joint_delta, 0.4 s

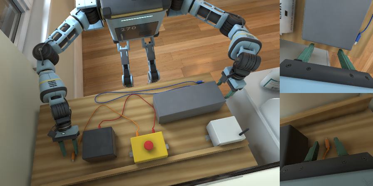R joints 109 51 -92 67 -118 32 33, 753 -433 39, 76 0 -66, -1 -100 0, 46. L joints 103 50 -60 77 -97 98 -61, 593 370 90, 2 -15 -99, -100 -8 -1, 72. Torso joints 361. Base. Camera 989 -84 869, -51 3 -86, 16 98 -6

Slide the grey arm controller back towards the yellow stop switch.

R499500500497504498496500 L499475496516494497539500 B500500501
